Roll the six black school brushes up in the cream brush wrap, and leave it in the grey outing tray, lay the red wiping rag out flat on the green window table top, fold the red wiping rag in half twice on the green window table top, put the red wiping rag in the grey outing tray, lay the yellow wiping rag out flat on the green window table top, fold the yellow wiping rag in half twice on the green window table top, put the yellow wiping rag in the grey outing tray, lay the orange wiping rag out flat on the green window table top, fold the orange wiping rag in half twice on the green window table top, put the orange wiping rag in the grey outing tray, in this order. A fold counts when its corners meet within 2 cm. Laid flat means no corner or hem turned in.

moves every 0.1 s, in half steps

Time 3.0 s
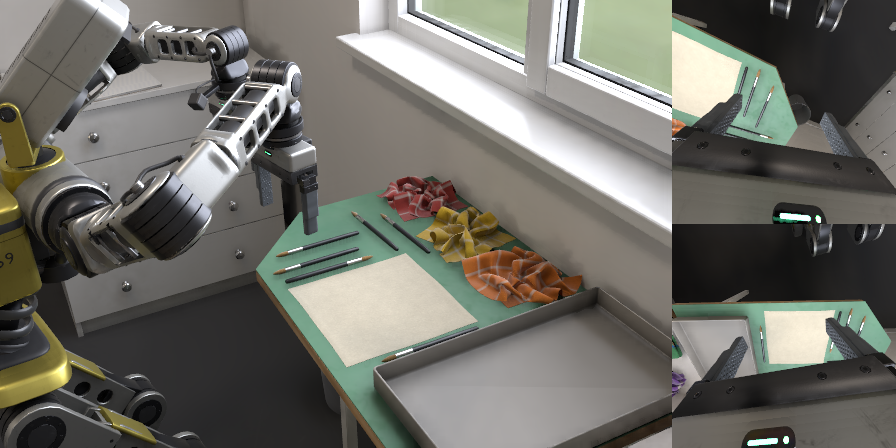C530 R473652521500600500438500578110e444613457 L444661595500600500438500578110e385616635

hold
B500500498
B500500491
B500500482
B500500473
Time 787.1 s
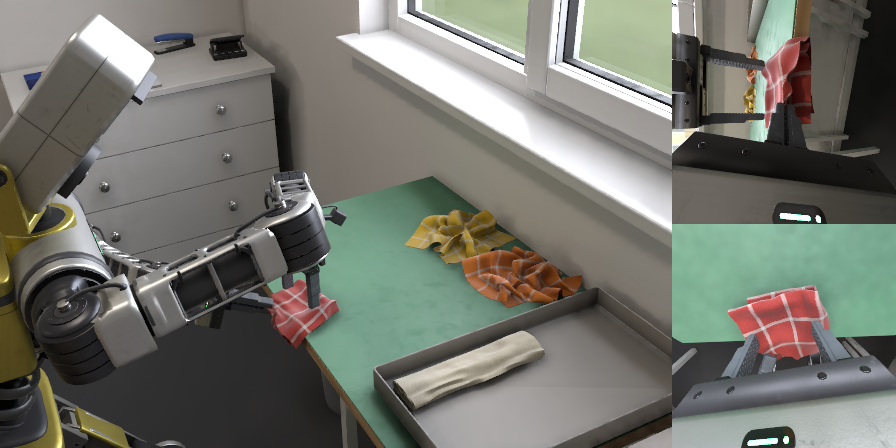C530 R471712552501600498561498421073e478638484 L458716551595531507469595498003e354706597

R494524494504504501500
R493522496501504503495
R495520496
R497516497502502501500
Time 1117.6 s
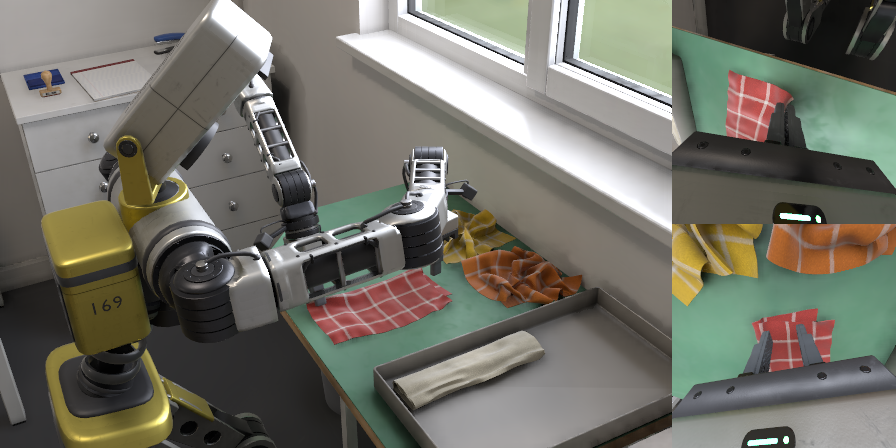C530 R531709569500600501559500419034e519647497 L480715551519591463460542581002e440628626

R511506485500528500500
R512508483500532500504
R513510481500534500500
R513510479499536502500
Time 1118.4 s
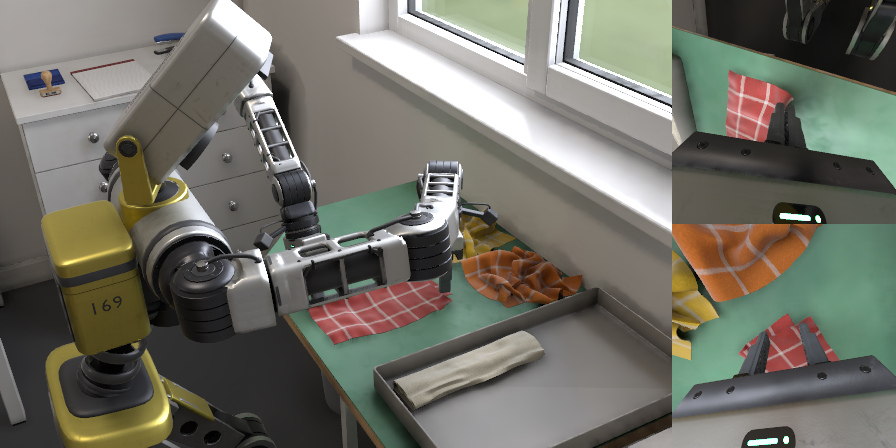C530 R537713561500600500514500401042e521648491 L480715551519591463460542581002e440628626

R512508483500530500500
R509506486500526500505
R508506488500522500500
R507506492500518500500
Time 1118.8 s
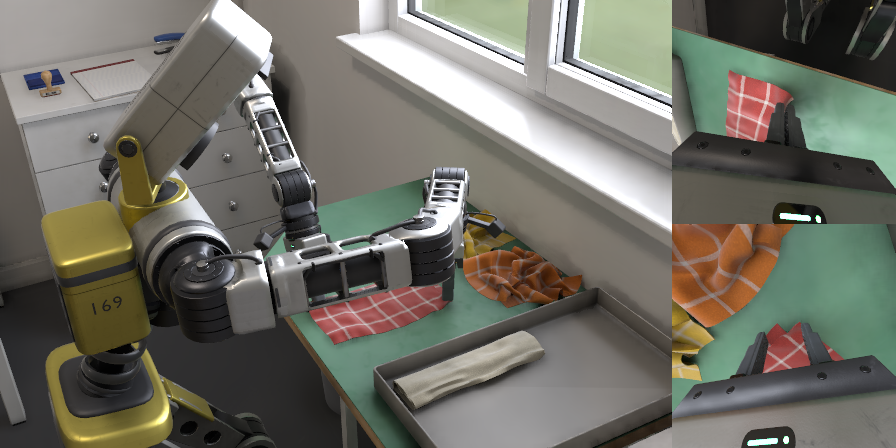C530 R539714558500600500494500400047e522648489 L480715551519591463460542581002e440628626

R504512495
R501518498
R500520500
R500516500
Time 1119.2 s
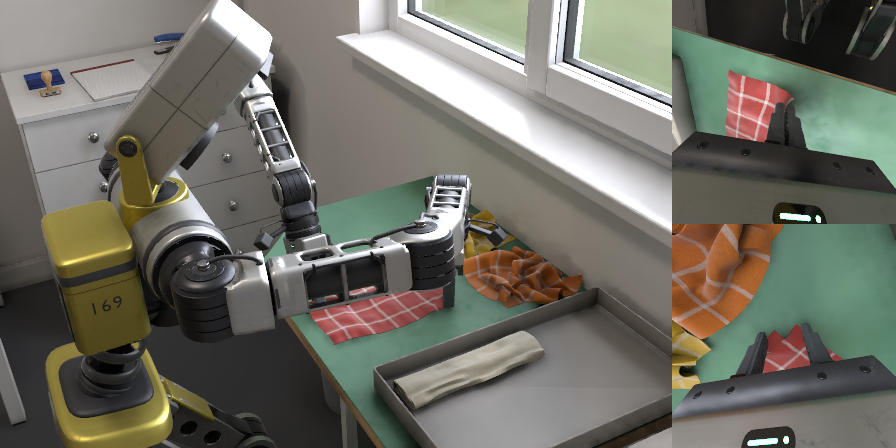C530 R540718557500600500490500400047e522650488 L480715551519591463460542581002e440628626

hold
R500506500500500500495
R501506498500502500500
R501506496500504500495
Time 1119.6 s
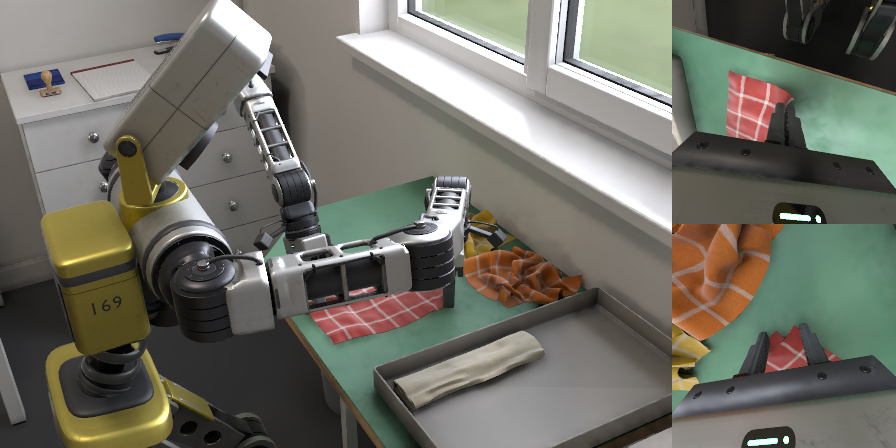C530 R540718557500600500490500401043e522650488 L480715551519591463460542581002e440628626

R502506494500506500500
R502506494500506500496
R501506492500506500500
R501506492500508500495
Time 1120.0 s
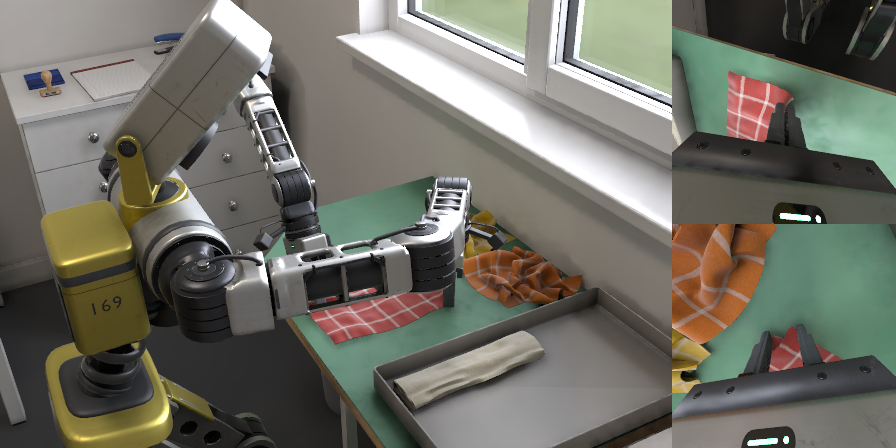C530 R540718556500600501485501401034e522650487 L480716551519591463460542581002e440628626

R503506492498510499500
R502506494498510499496
R503506492500510500500
R503506492500510500500
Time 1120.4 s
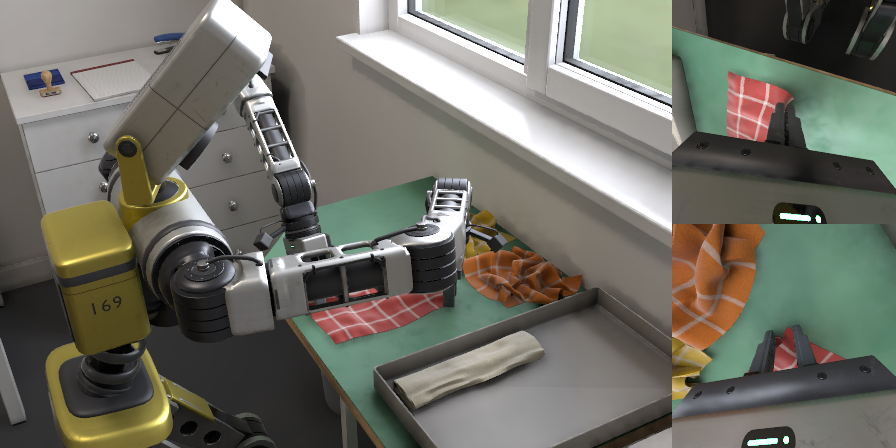C530 R540718555500600501478501402025e523650486 L480715551519591463460542581002e440628626

hold
hold
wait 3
R499500497
R499494497
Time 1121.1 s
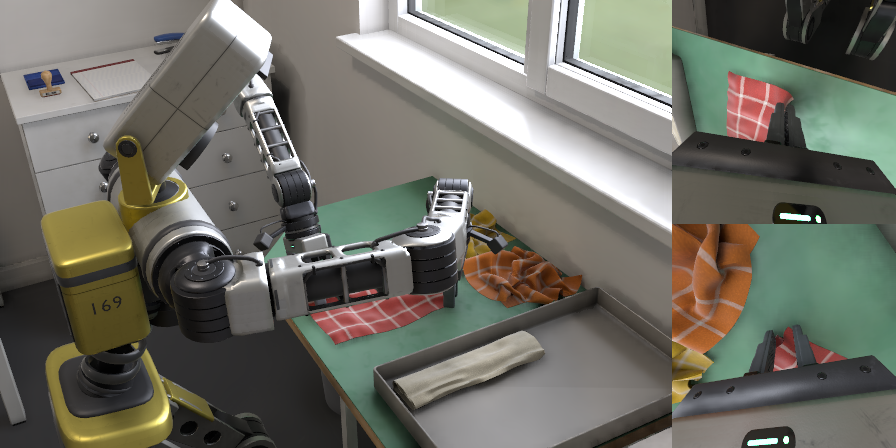C530 R540718555500600500476500403025e523650486 L480715551519591463460542581002e440628626

R501484498
R500476500500500500497
R497480501500494500496
R497490501500488500500
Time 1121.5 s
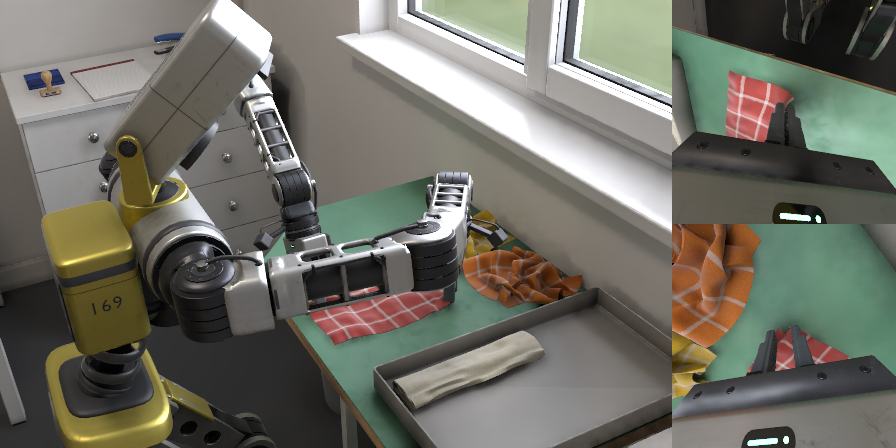C530 R540714555500600500477500403021e523648485 L480715551519591463460542581002e440628626

R497496501500482500500
R495496502500480500500
R495494502500476500500
R495494502500472500497
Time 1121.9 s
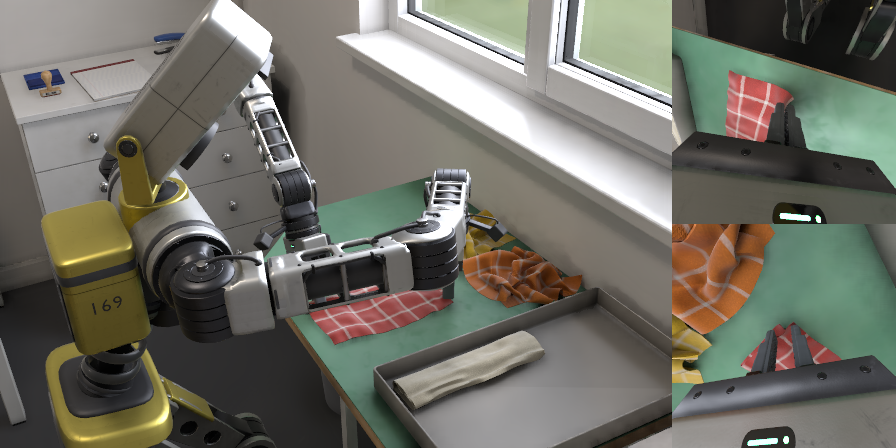C530 R539713555500600500492500400021e523648485 L480715551519591463460542581002e440628626

R494494504500470500500
R492494504500470500500
R492494504500470500500
R492494504500470500500
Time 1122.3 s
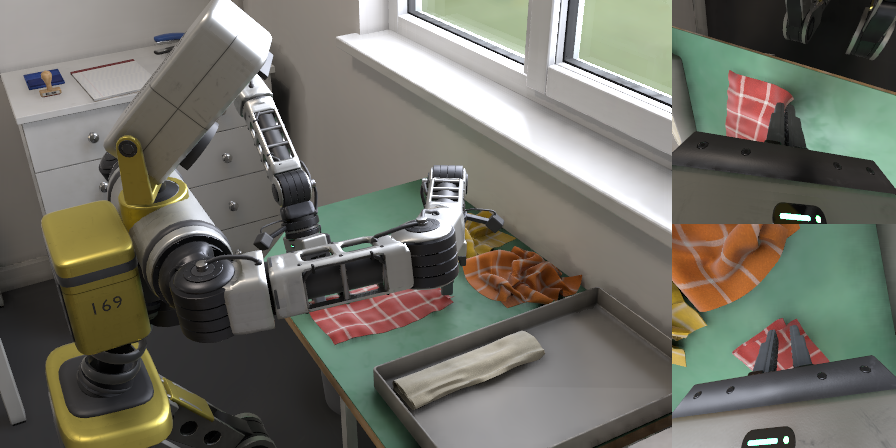C530 R538712556500600500514500401018e523647486 L480715551519591463460542581002e440628626

R492494504500470500500
R493494502500472500496
R495494502500474500500e499494502
R495496502500478500500
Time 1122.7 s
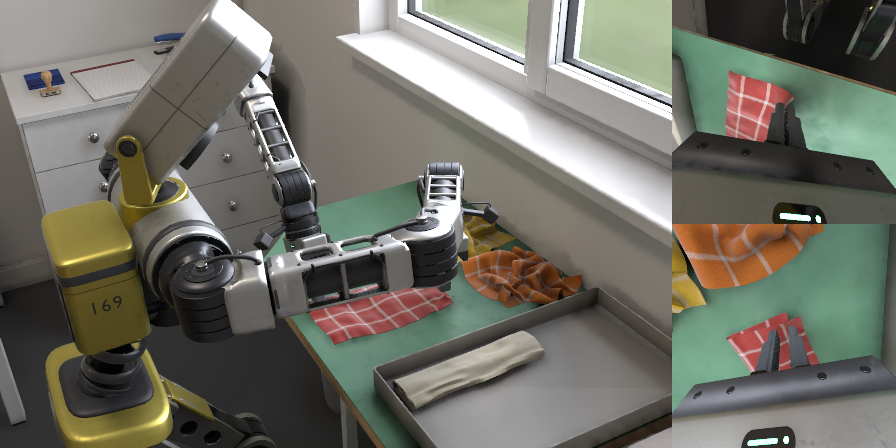C530 R536711556500600500535500406014e523647486 L480715551519591463460542581002e440628626

R495496502500482500500
R497498501500484500500
R497498501
R499500502500498500497
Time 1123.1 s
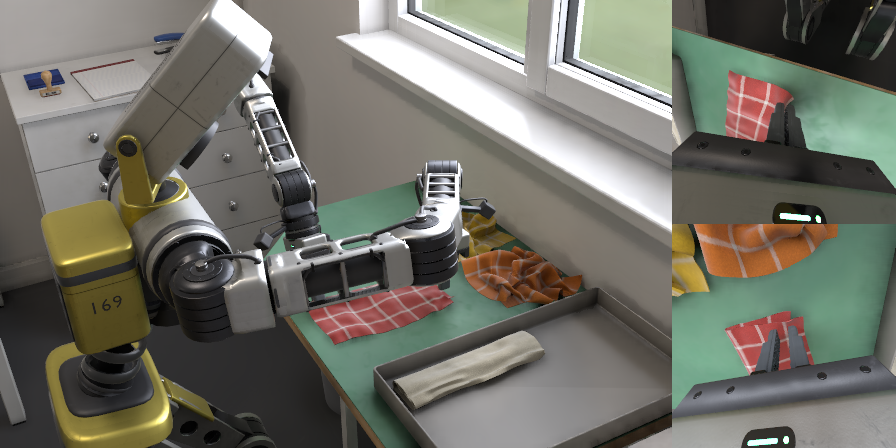C530 R536710557500600500545500411014e523646486 L480716551519591463460542581002e440628626

R500500500500500500497
hold
hold
hold
R499502502500494500505
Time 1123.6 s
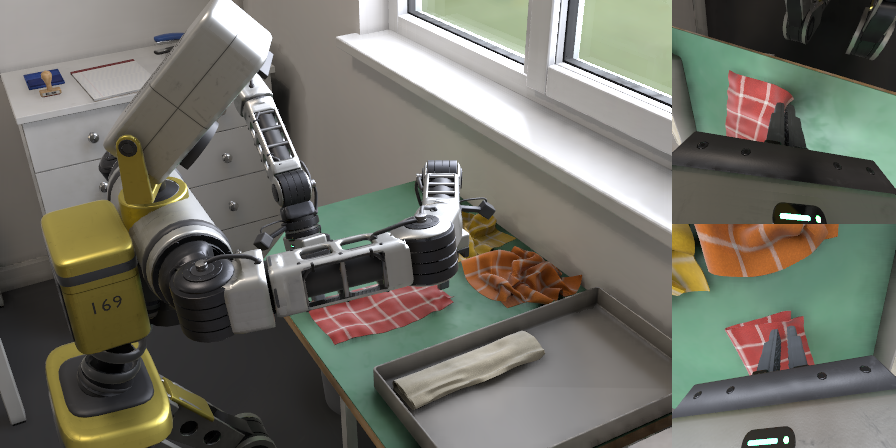C530 R536710557500600500545500411011e523646486 L480715551519591463460542581002e440628626

R499502504499486502509
R498504506501478503500
R497504508502474501504
R497506508502472501500
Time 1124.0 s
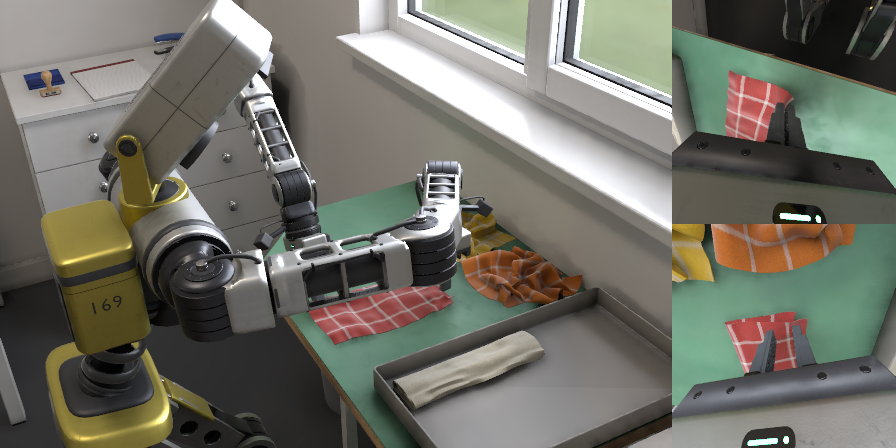C530 R535711558499600501557501418024e522647487 L480715551519591463460542581002e440628626

R499506510500470500504
R499508508500466500500
R497508509502464501505
R497508509501464503500
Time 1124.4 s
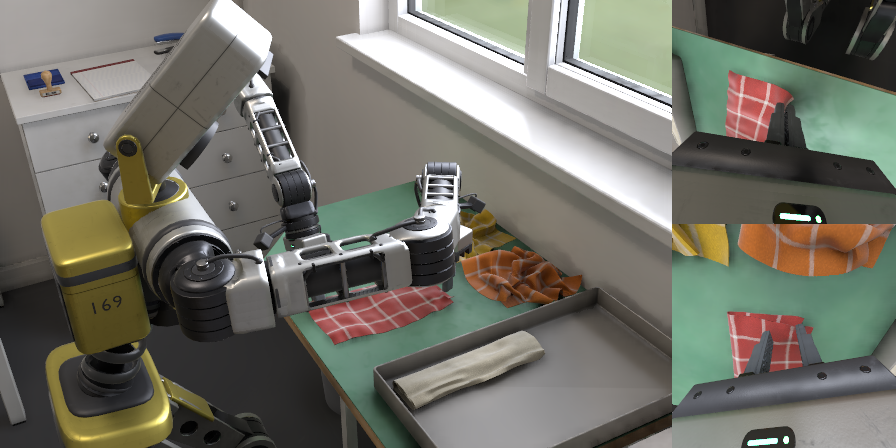C530 R535712560499600501575502434033e522648489 L480715551519591463460542581002e440628626

R499506510501464503504
R497506509502466501500
R497506508500468500504
R497506508500470500500
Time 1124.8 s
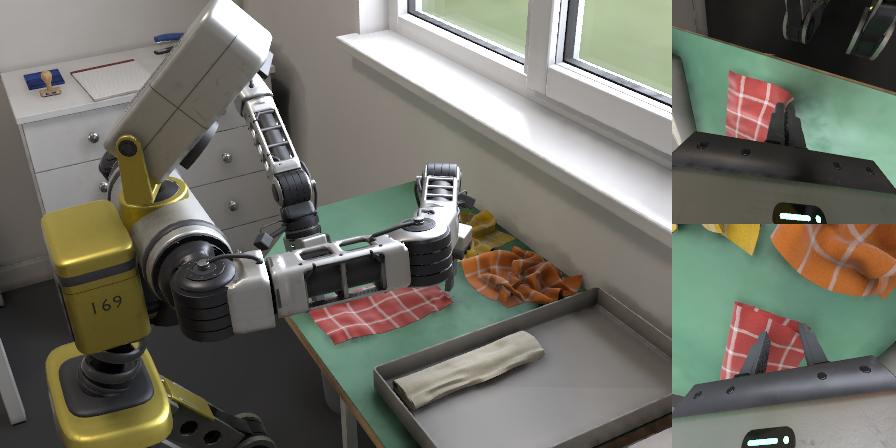C530 R534714562497600501589503455041e521650491 L480715551519591463460542581002e440628626

R499506508502474501504
R500504506502478501500
R499504504500482500500
R499512504500490500500
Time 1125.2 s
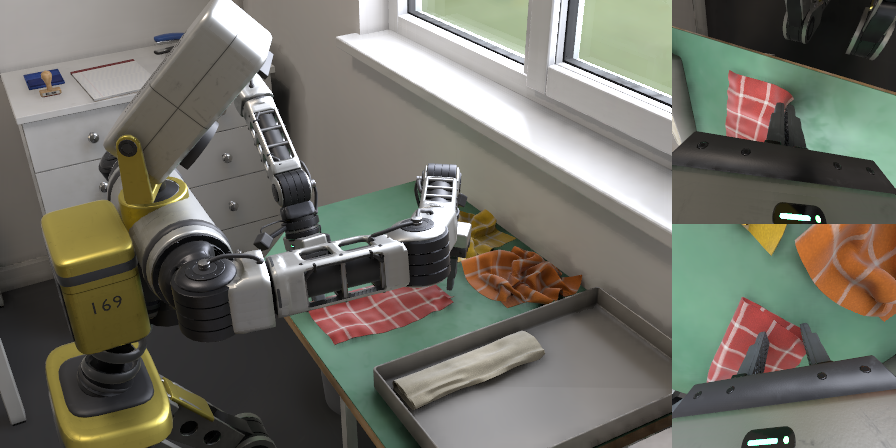C530 R534715563497600501596503471045e521651492 L480715551519591463460542581002e440628626

R499520502
R500520500
R500514500
R500508500
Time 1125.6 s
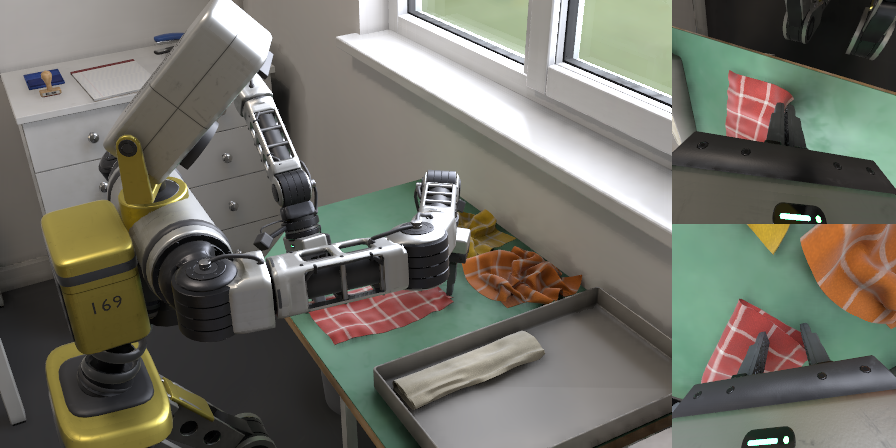C530 R534718563497600501596503473045e521653493 L480715551519591463460542581002e440628626

R500506500500502500503
R499506502500508500500
R499506504499514502500
R499506504499516502500
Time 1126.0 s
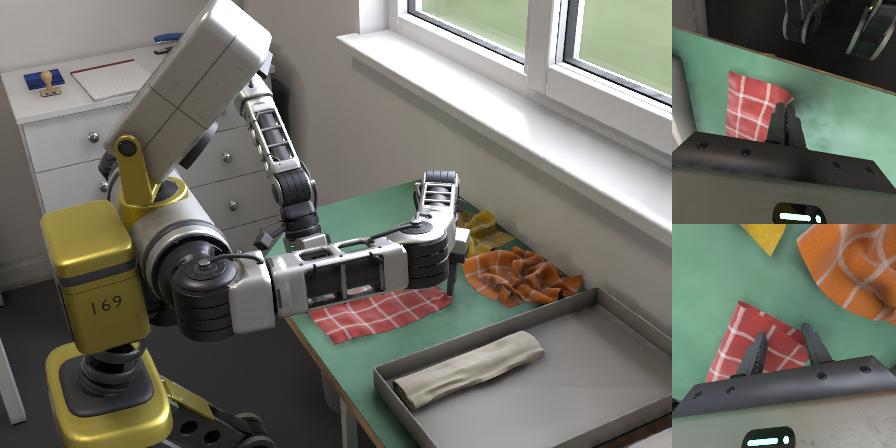C530 R534718564497600501595503468048e521652493 L480715551519591463460542581002e440628626

R498506506500516500504
R496506505500516500500
R499506504500516500503
R499506504499516502500
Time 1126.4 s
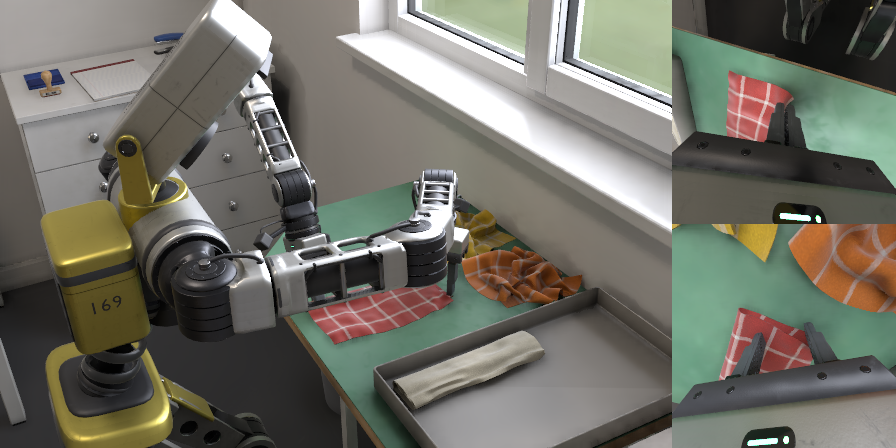C530 R534718565498600501590502457055e520652494 L480715551519591463460542581002e440628626

R499506504499516502503
R498506506502514501500
R499506504502512501500
hold
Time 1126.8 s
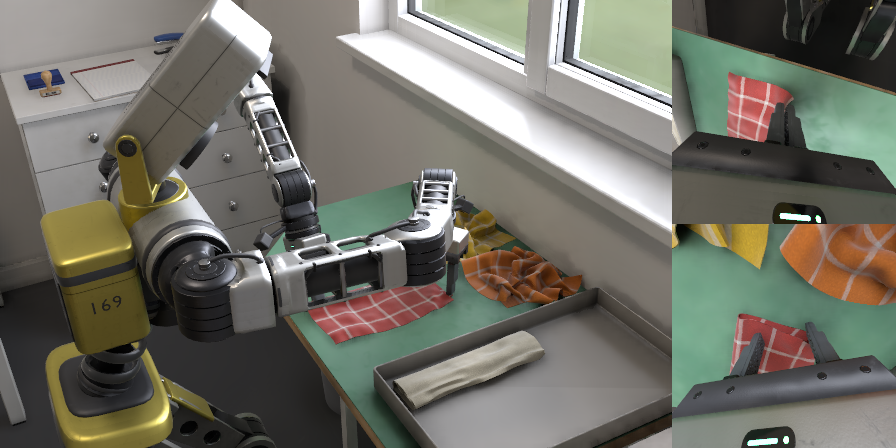C530 R534718566498600502586502448058e520652495 L480715551519591463460542581002e440628626

R497506501499504502500
hold
hold
hold
R497506501501504503504
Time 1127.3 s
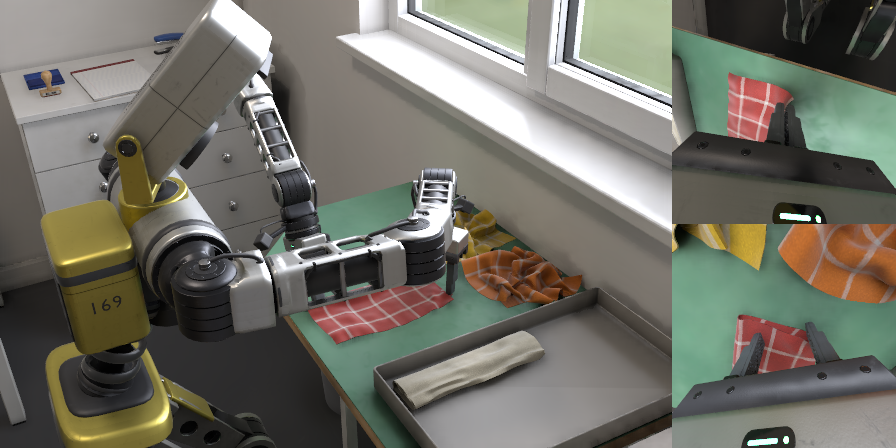C530 R534718566498600501585502447058e520652495 L480715551519591463460542581002e440628626

R496506505501508503508
R496504505503510503500
R496504505502510505505
R496506505501508504500
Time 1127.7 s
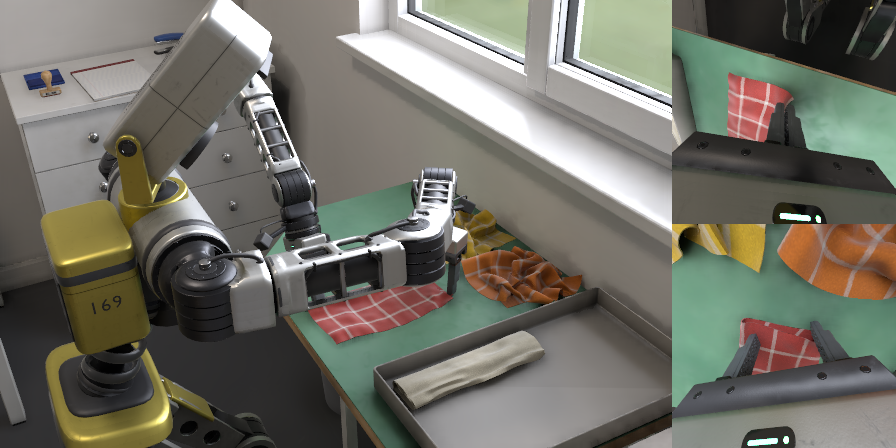C530 R533718567497600503581504442071e520653495 L480715551519591463460542581002e440628626

R496506505501508503503
R494506504502508501500
R497506503501506503500
R497506503
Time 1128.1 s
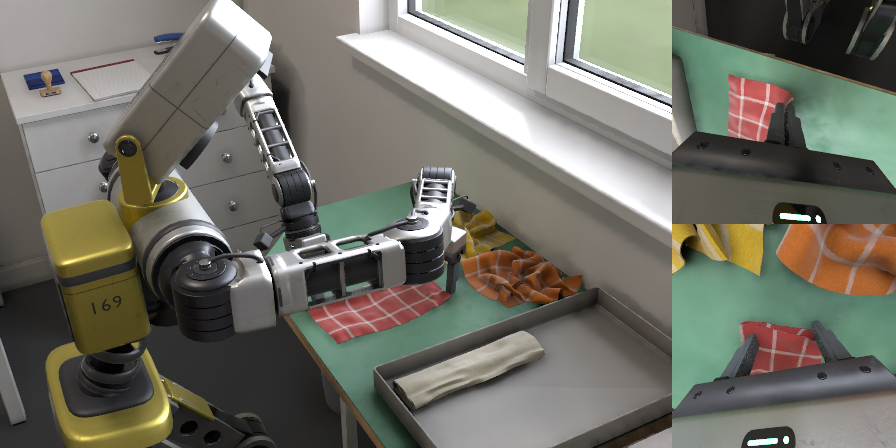C530 R533718568497600503579504438075e519653496 L480715551519591463460542581002e440628626

R497506501501502503500
hold
hold
R497506503499504502504
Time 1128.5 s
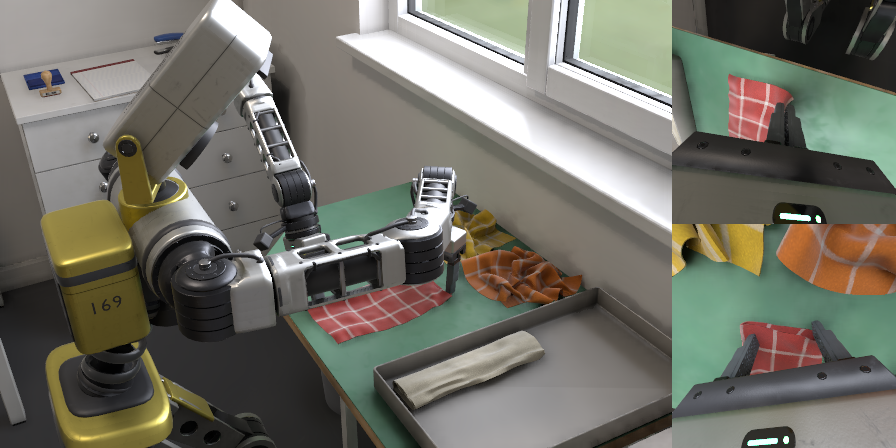C530 R533718568497600503578504438075e519653496 L480715551519591463460542581002e440628626

R496506505500508500509
R496506507502510501500
R496506505502508501512
R496506505499508502500
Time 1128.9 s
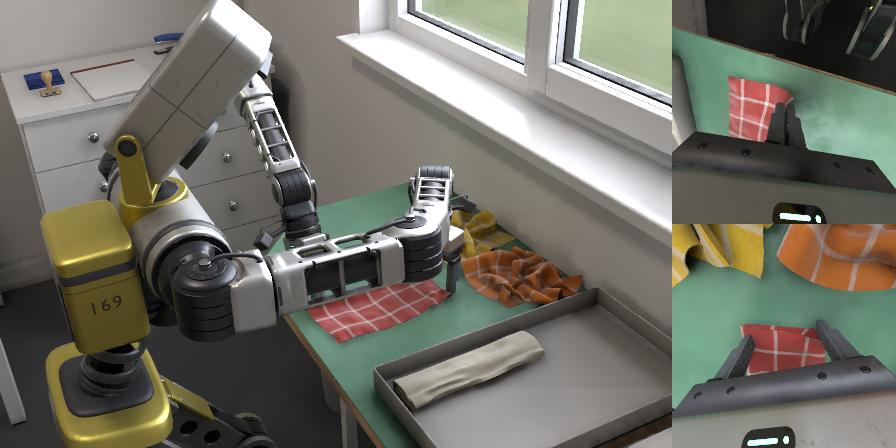C530 R532718569498600503574504433087e519653497 L480715551519591463460542581002e440628626

R499506504499508502500
R498506506500506500500
R498506506498506499500
R499508504498504499500
